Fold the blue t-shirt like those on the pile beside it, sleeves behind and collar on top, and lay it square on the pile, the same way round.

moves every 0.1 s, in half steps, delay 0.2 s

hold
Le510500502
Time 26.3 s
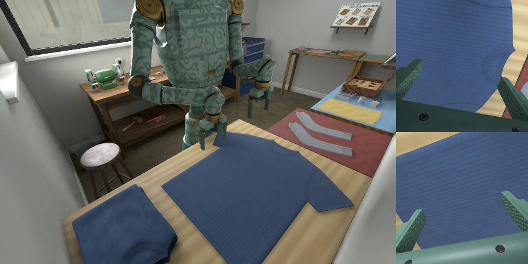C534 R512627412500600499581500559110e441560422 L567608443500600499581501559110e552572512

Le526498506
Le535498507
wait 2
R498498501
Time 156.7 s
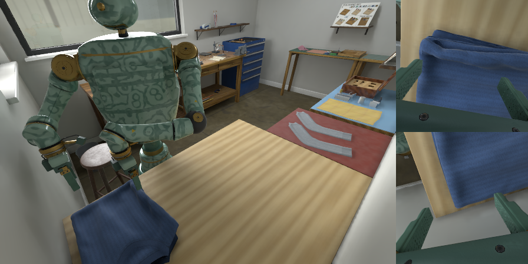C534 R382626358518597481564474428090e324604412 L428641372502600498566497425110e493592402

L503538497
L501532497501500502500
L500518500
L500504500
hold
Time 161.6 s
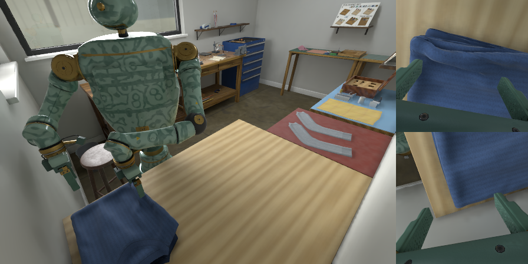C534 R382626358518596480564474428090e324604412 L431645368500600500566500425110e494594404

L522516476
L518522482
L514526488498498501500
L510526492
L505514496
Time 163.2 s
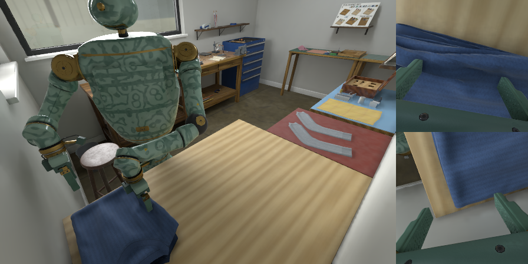C534 R382626358518597481564474428090e324604412 L437655361500600500567500426110e494597406

L498510501
L500510500
L501512502
L501512502
L501510502
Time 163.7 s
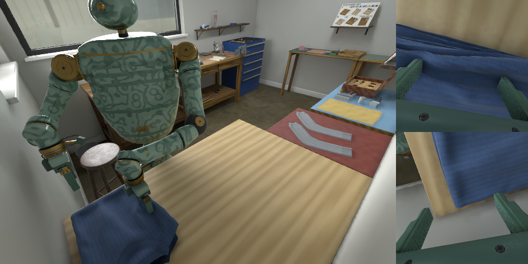C534 R382626358518597481564474428090e324604412 L437658361500600500567500426110e494598407

L501510502
L500512500
L500500500500500500500
L501496502
hold
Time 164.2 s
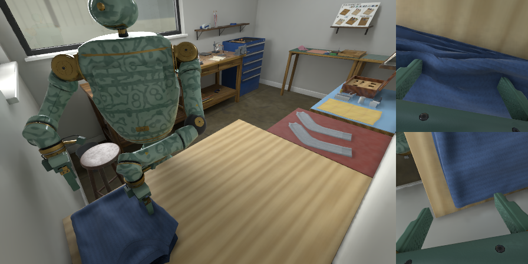C534 R382626358518596480564474428090e324604412 L437660361499600500567501426110e493598407

hold
hold
hold
L502490499499502498500
L503478501
L501468502
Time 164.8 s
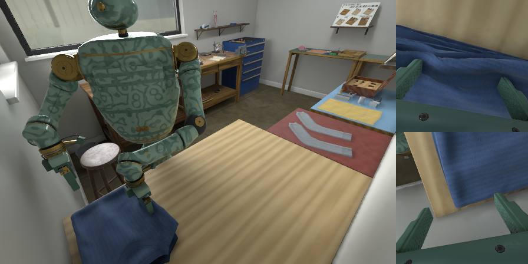C534 R382626358518596481564474428090e324604412 L437660361499600500567501426110e493598407

L501464502
L500460500
L501458502502502499500
L502458504
L503456503499498498500
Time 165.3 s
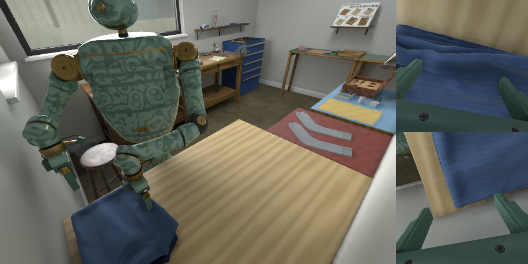C534 R382626358518596481564474428090e324604412 L437650361500600500566500425110e496595405

L506458510499494498500
L512458519498492496500
L519458529497492497500
L523458540497492497500
L527462549497492497500
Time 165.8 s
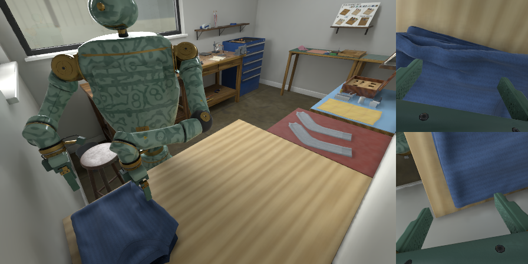C534 R382626358518596481564474428090e324604412 L439639364502600498569497428110e502590402

L532464556498492496500
L535468559499492498500
L535470559499492498500
L534474560499492498500e542478508
L532478556499494498500e539480510
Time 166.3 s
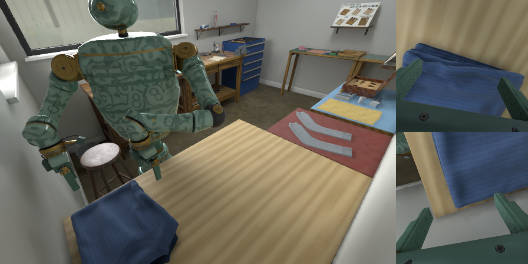C534 R382626358518596481564474428090e324604412 L448629379504600494574493433110e516584404

L528482551501496497500e532480508
L525484544501496497500e527482508
L515492526
L506498508
hold
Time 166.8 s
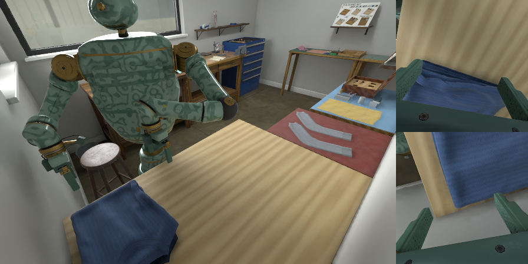C534 R382626358518596480564474428090e324604412 L456623392506600493577491437110e524579406

hold
hold
hold
hold
hold
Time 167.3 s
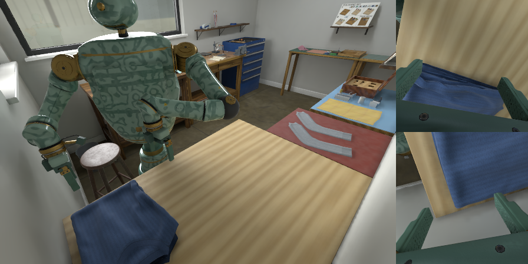C534 R382626358518597481564474428090e324604412 L457623392506600494577491437110e524579406

hold
hold
hold
hold
hold
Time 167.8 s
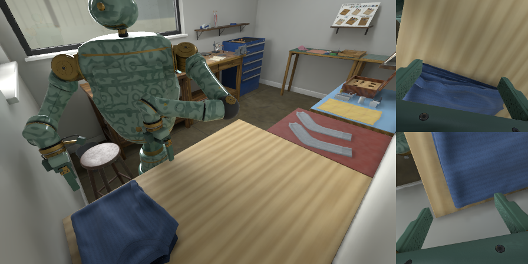C534 R382626358518597481564474428090e324604412 L457623392506600494577491437110e524579406

hold
hold
hold
hold
hold
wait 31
done
